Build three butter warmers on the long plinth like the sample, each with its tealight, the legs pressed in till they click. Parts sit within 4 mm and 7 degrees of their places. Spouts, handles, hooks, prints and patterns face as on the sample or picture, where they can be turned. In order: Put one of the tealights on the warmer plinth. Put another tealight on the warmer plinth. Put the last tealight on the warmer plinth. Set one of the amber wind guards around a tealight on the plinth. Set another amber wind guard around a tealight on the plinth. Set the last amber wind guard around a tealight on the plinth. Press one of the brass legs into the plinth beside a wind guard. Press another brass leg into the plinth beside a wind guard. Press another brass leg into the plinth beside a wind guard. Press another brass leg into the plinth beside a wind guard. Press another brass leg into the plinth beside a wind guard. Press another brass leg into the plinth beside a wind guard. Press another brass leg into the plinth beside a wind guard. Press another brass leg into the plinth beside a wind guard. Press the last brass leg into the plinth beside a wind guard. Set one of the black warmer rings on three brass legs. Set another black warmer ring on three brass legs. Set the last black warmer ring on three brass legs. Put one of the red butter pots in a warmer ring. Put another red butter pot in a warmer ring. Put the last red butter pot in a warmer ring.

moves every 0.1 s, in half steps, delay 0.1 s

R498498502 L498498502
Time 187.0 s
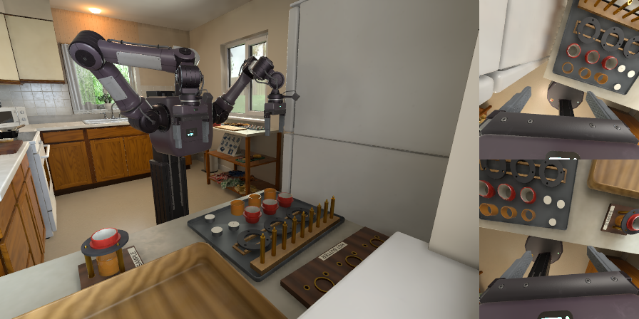C515 R462538445500600500440500420110e386463448 L540538503500600500440500420110e518462576

B500500498
B501501492
L498500502 B501502483
B502502474
B502502467
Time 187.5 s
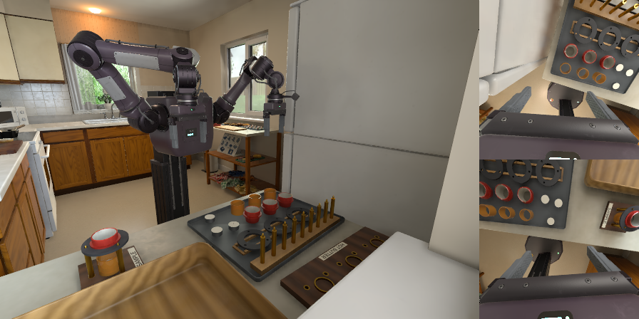C515 R458538443500600500436500423110e382463450 L539538497500600500437500423110e520462572

B503503460
B504504452
B504505446
B504505440
B505505435
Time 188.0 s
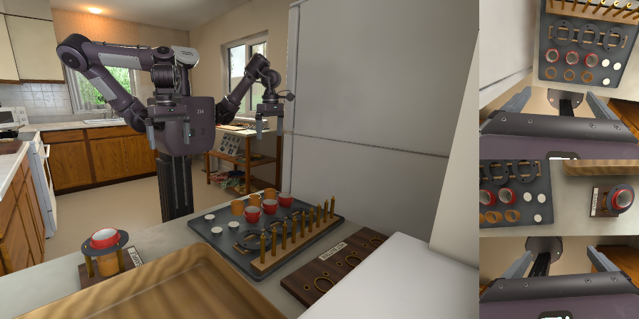C515 R440538439500600500423500436110e367463460 L530538477500600500423500436110e526462553

B505506430
B505506427
B506506424
B506507421
B506507420
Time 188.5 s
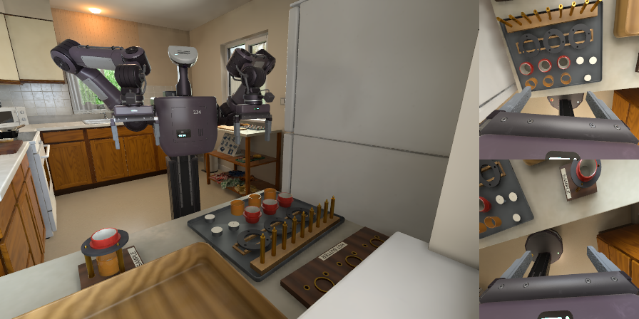C515 R413538439500600500408500461110e348463481 L509538450500600500408500461110e528462524

B506506420
B506506420
B506507421
B506507424
B506506427
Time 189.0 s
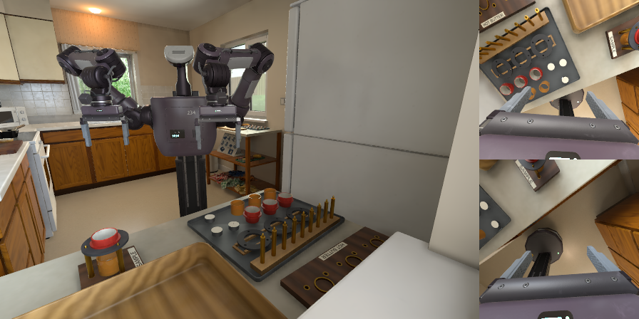C515 R385538448500600500400500491110e336463507 L480538429500600500400500491110e520462494

B505505431
B505505436
B504505441
B504505446
B504504453
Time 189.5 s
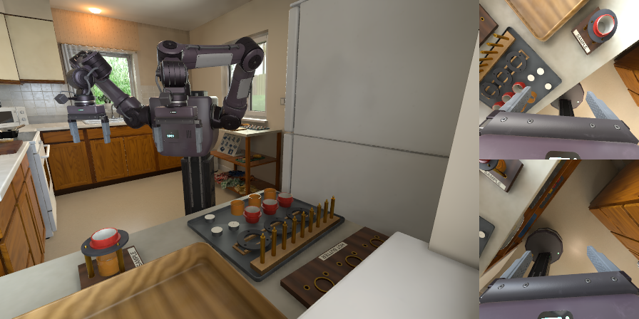C515 R365538461500600500401500516110e332463530 L453538419500600500401500515110e508462473

B503503460
B502502468
B502502476
B501502484
B500501492
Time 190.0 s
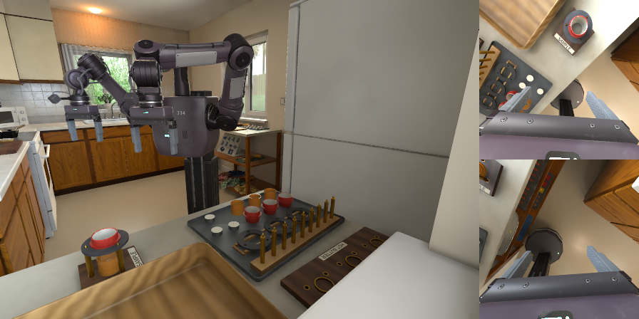C515 R357538468500600500404500527110e333463541 L439538417501600500404501527110e500462464

hold
hold
hold
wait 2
R502496502
R502490502e501492496 Le499496494
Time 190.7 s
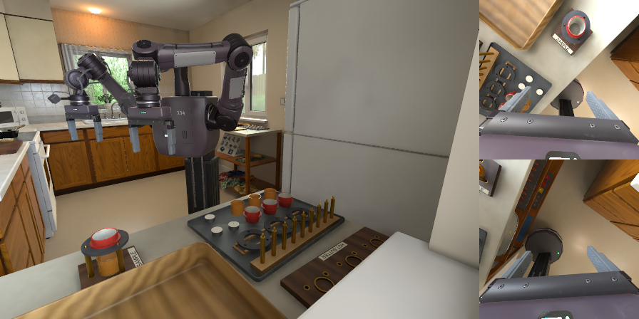C515 R357538469500600500404500527110e333463541 L439538417500600500404500527110e500462464

R503486503e501486496 L503500503e500492492
R503482503e501480496 Le500490490
R500478502e501478496 Le501488487
R500474502e501474494 Le501486485
R502470502e501470494 Le501484485
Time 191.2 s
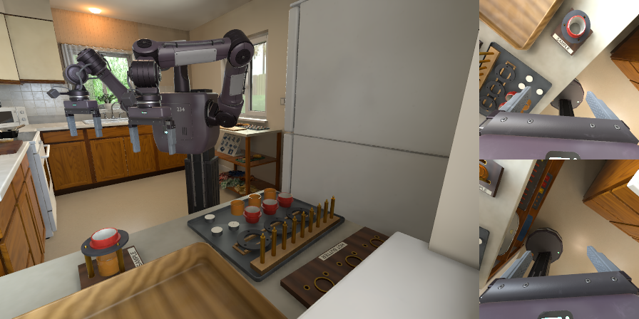C515 R357532469500600500404500527110e333457541 L439538417500600500404500527110e501459461

R502466502e501466494 Le500482484
R502464502e501462494 L502500502e500480484
R502462502e501460496 Le500478484
R501458504e501460496 Le500478484
R501456504e501458496 Le498478482
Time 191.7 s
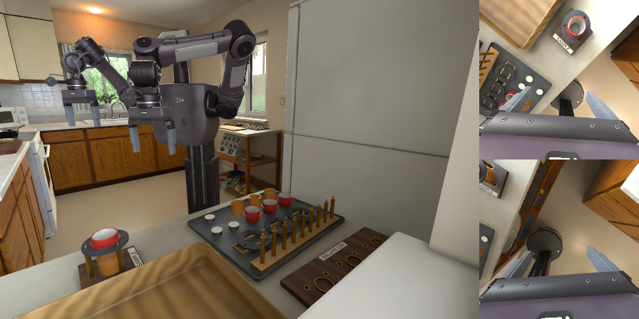C515 R357522469500600500404500527110e333447542 L439538417500600500404500527110e503453458

R502456502e503458495 Le498478482
R502456502e503458495 Le496478482
R502456502e503458495 Le496478484
R502458502e503458495 Le496478484
R502458502e501458496 Le494478485
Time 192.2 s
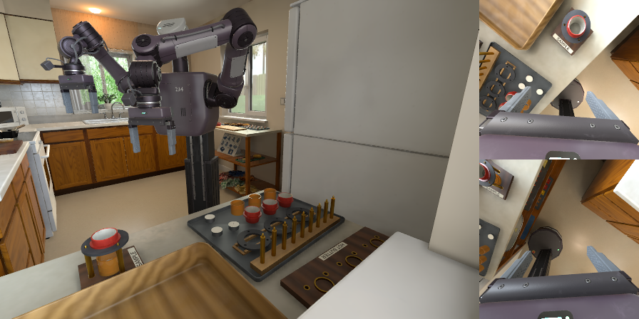C515 R357511469500600500404500527110e333438542 L439538417500600500404500527110e503448454

R501460504e501460494 Le494478483
R501462504e499460494 L500498502e494480483
R502466502e498460492 Le492478483
R502470502e498466492 Le493480487
R501474504e501472494 Le493486489
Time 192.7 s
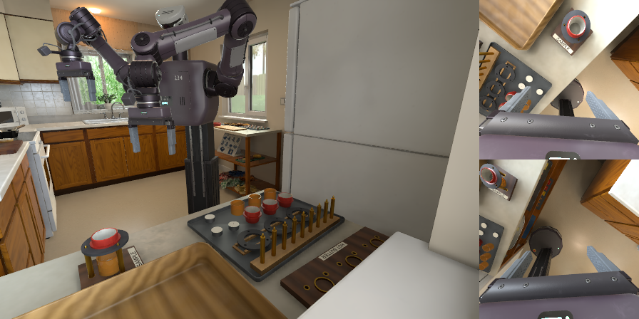C515 R357500469500600500404500527110e333425541 L439538417500600500404500527110e502440450

R501476504e503478495 Le494490491
R502480502e503482493 Le494492493
R502486502e503486493
R502490502e503490493 L502496502
hold
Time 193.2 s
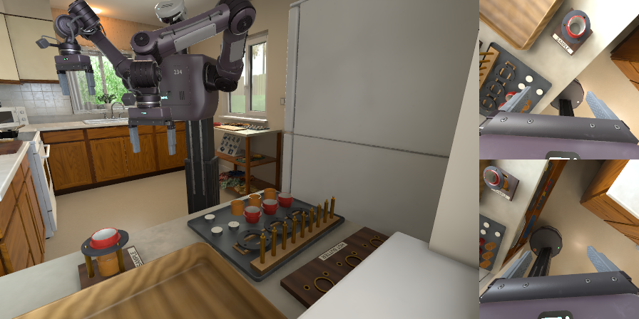C515 R357496469500600500404500527110e333421541 L439538417500600500404500527110e501437448

hold
hold
L501498504
L497500505
L491504506500504502500
L483510508499506504500e497516488
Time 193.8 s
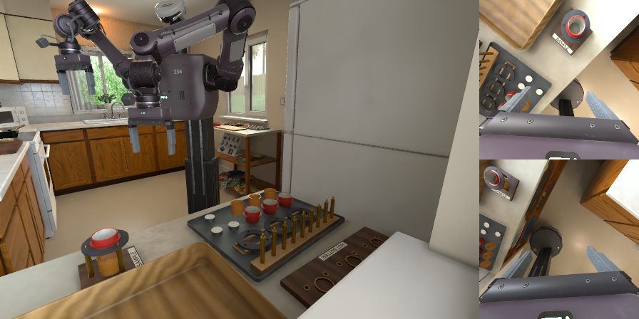C515 R357496469500600500404500527110e333421541 L438539418500600500404500528110e501438448

L478514509499508506500e500524484
L470518513500510508500e498528484
L463520517498510511500e498534482
L457522520499512513500e499540480
L452524523497514515500e497546478
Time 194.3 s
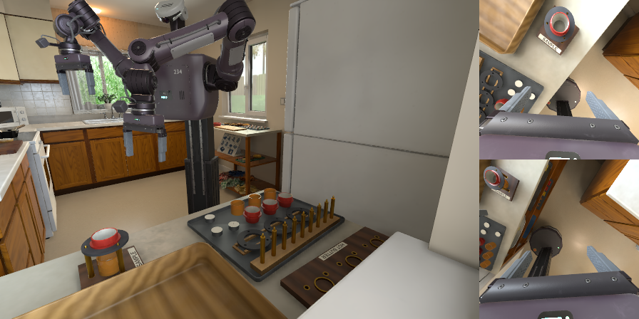C515 R357496469500600500404500527110e333421541 L430544420492600500407493536110e501444445

L448524524498512517500e501554477
L444522525498512519500e501558479
L442520524497512521500e502562481
L440516524495510524500e502568483
L439512522493506524500e507572486
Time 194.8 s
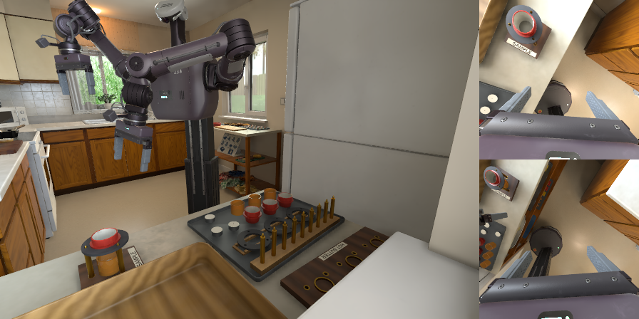C515 R357496469500600500404500527110e333421541 L412551427473596499415477548110e502462438

L440508518494504526500e506578490
L445504513494500526500e513578495
Re505500495 L452500505493496524500e512582499
L460498497491494525500e513582505
L470496486491488523500e519584512
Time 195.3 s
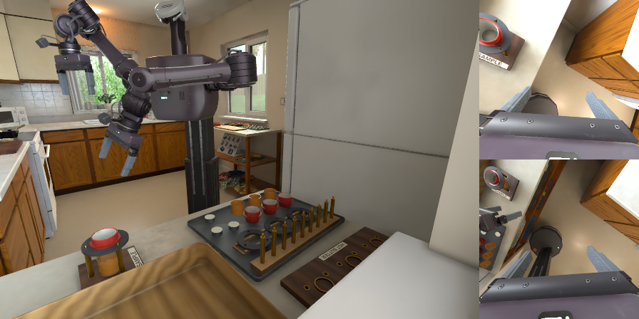C515 R357496469500600500404500527110e333421542 L398552430453588493422462549110e504480437

L482498477490484521500e519584518
L495500468490480519500e520580524
L508502461491476514500e523580530
L524506453490474510500e525576535
L540514450489472507500e528572541
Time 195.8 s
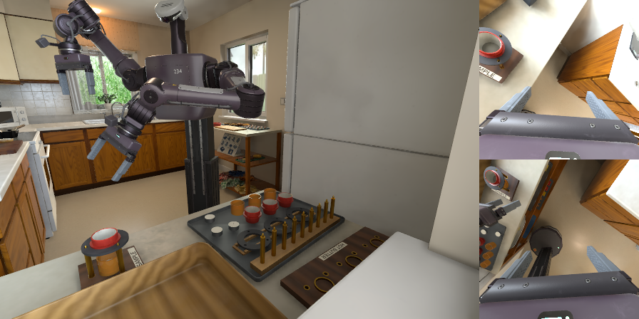C515 R357496469500600500404500527110e333420541 L396552421443578476420453539110e510502442

L554520449490468502500e529566545
L570526447491466498500e528560549
L583532448492468494500e528556551
L592536454494468491500e528548551
L602540460495466487500e528542551
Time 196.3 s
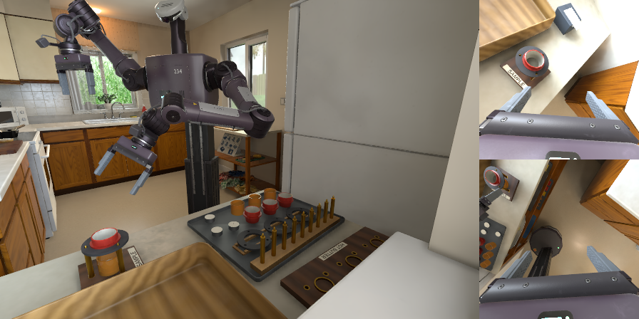C515 R357496469500600500404500527110e333420541 L414560406455576454411457517110e518520455

L609540467496468484500e526536551
L614540476498470482500e526530551
L613538484497472480500e524524550
L613536491499474478500e521520546
L610532497501474477500e518518541
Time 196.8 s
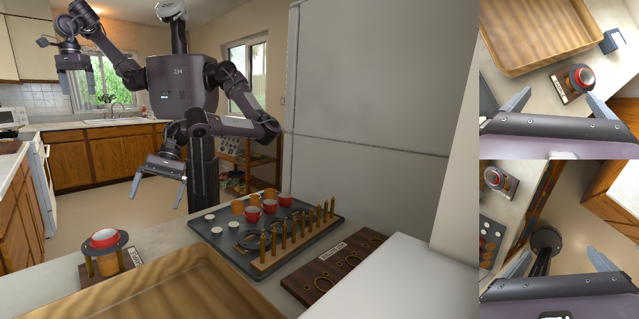C515 R358496469500600500404500527110e333420541 L448572398486581443404475488110e528530473

L601528501501478479500e519514539
L594524505502480481500e516510535
L586518509502482481500e515508529
L574514512500486484500e514502526
L562512512501488485500e511502522
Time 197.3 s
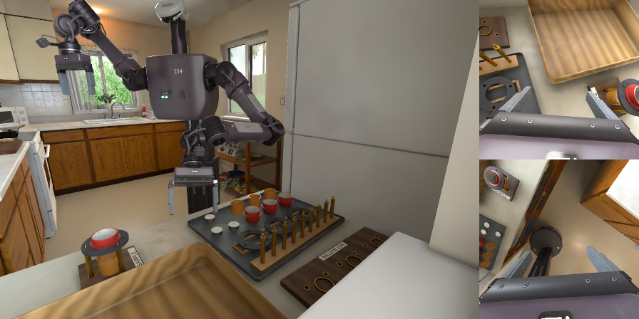C515 R358496469500600500404500527110e333421541 L474579399511582443405493471110e534532483

L550508511501490487500e506504517
L537504508502492491500
L524502505501496494500
L511500504
hold
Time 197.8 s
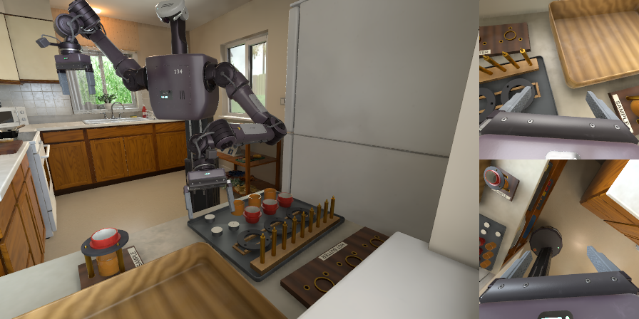C515 R358496469500600500404500527110e333420541 L483581401521581445406500465110e535533486

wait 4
L499496504
hold
hold
hold
L504504509500496502460
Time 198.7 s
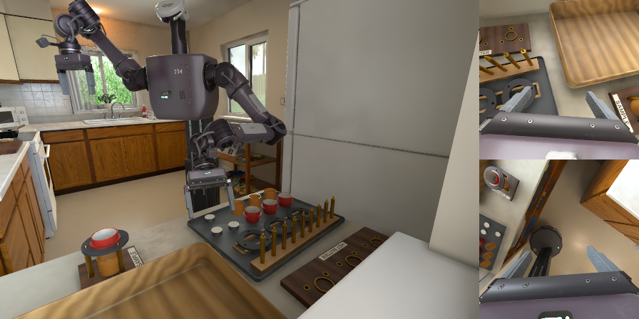C515 R358496469500600500404500527110e333420541 L483580401520581445406500465110e535533486

L509508521502490502460
L513514532505484503460
L517518539505478505500
L520520545508472506500
L523522548508468506460
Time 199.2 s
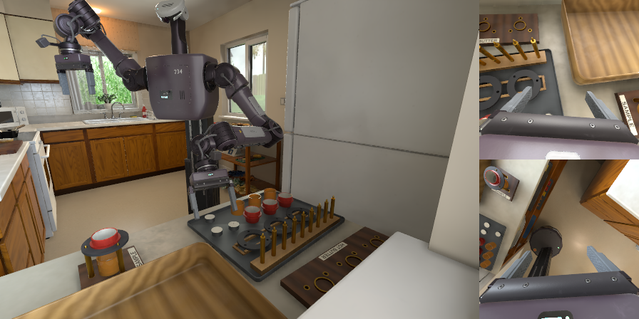C515 R358496469500600500404500527110e333420541 L486584408525584452412498452093e530540496

L521524548508466506468
L521522546508466508500
L521522546510468508500
L521524546510468506500
L519526549508468506500
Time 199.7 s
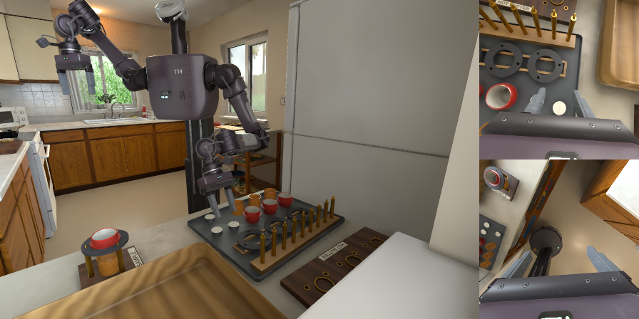C515 R357496469500600500404500527110e333420541 L491590420531589467430498429053e521547508

L519528549508470506500
L520532543507474505500
L514534536505482503500
L509528521502490502500
L504520507500496502500
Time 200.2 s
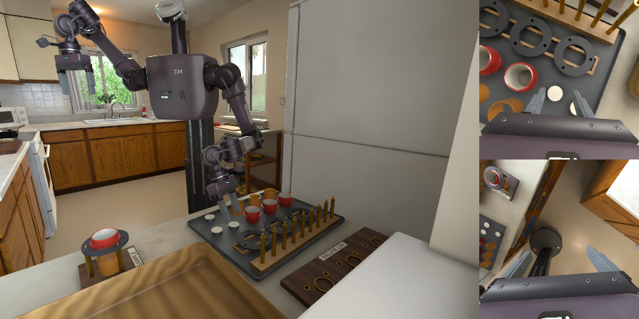C515 R357496469500600500404500527110e333420541 L497599432533593482451500413053e518547518

L501510504
hold
hold
hold
L500500500
hold
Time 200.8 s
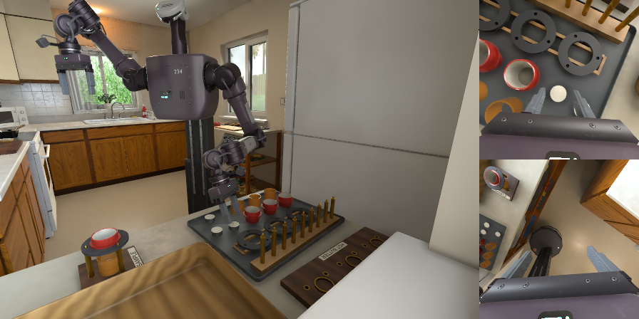C515 R357496469500600500404500527110e333420541 L497601432532593482452500412053e519547518

hold
hold
L500504502
L501512504
L500522502
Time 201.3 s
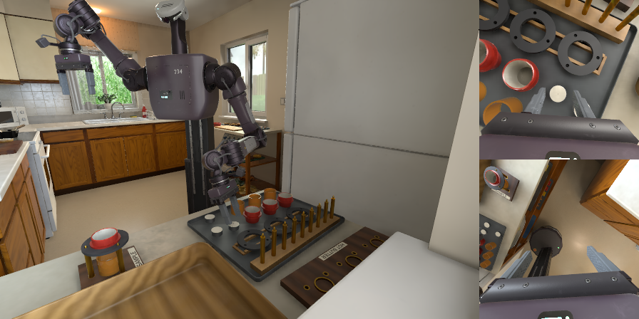C515 R357496469500600500404500527110e333420541 L497603432533593482452500412053e520547517

L498528502500502500482
L500522502
L500514502
hold
hold
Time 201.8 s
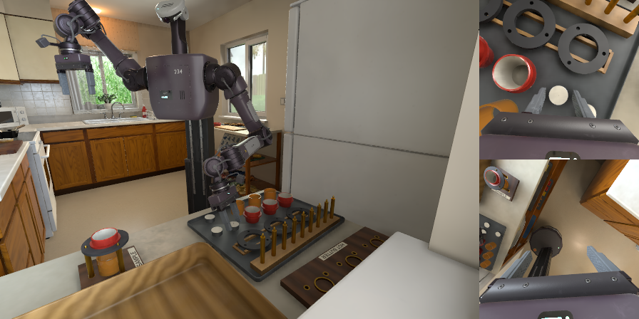C515 R358496468500600500404500527110e333420541 L497608432533593482451500413038e526544514

hold
L500500502500500500497
L500500502
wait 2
L500486502
L500472502
L504456501e458518516
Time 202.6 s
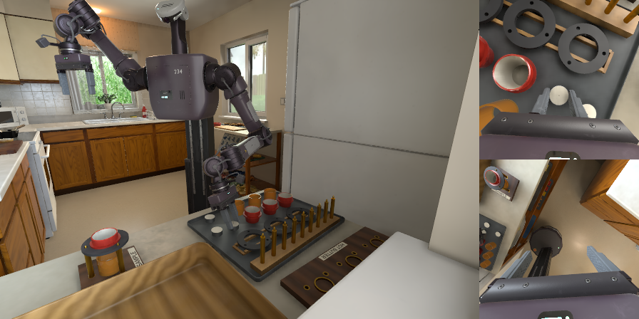C515 R358496468500600500404500527110e333420541 L497606432532593482451500413036e523545516

L510444498e441522520
L519440496e437522521
L530442495e438520516
L539446493e445516509
L547454489e452512499
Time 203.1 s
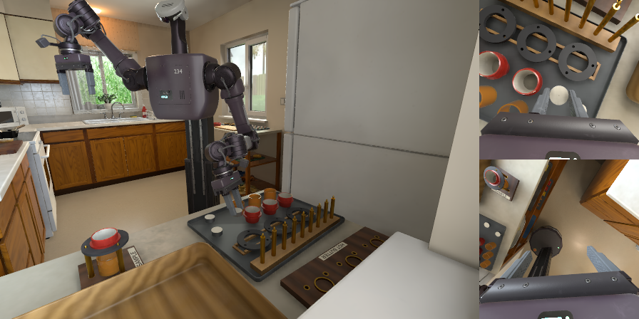C515 R357496469500600500404500527110e333420541 L502591431532593482451500413036e506550521

L557460487e460510489
L564464485e467508481
L572470483e476506475
L582474481e486504466
L592480479e496504458
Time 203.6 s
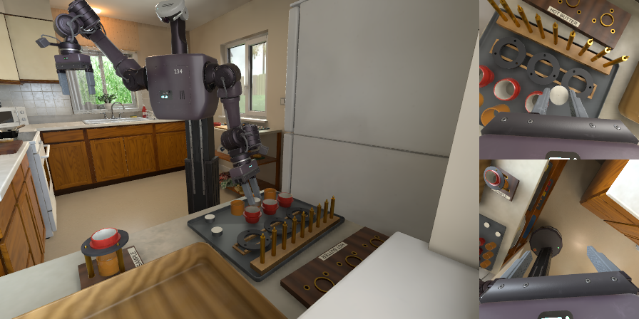C515 R357496469500600500404500527110e333420541 L519582426532593482451500413036e497553516

L599484477e510502453
L603488476500502498500e526498451
L603490476e538492452
L603492476e547488454
L603492476e556484456
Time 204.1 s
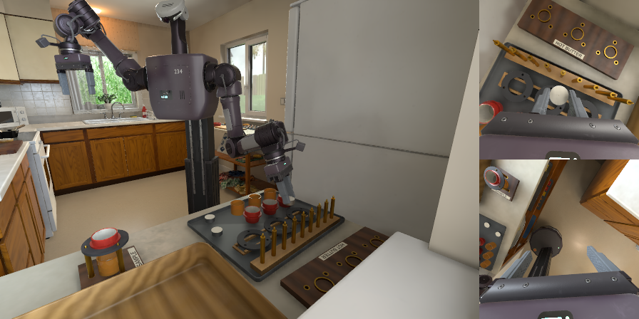C515 R358496468500600500404500527110e333420541 L544579420532593482450500413036e501552505

L603492474
L601492475
L601494477
L599496477
L594502480
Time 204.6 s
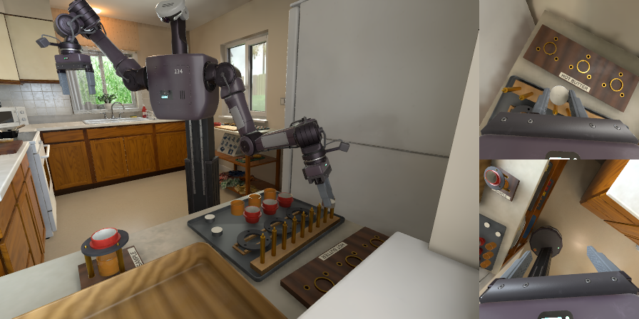C515 R358496468500600500404500527110e333420541 L576578412532593482450500413036e522544493

L586510480500502498500
L578518482
L568524484
L558532487
L549540491
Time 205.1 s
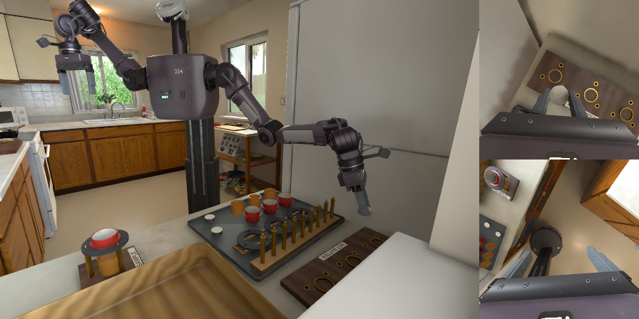C515 R358495468500600500404500527110e333420541 L596582406532593482450501414036e535534490

L536546494
L526548496
L516552500
L509552502
L502540502
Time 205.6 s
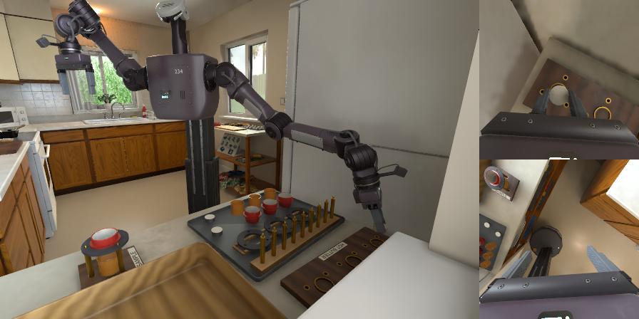C515 R358496468500600500404500527110e333420541 L606595404532593482450501414036e541527486

L500522502
L498508502
hold
hold
hold
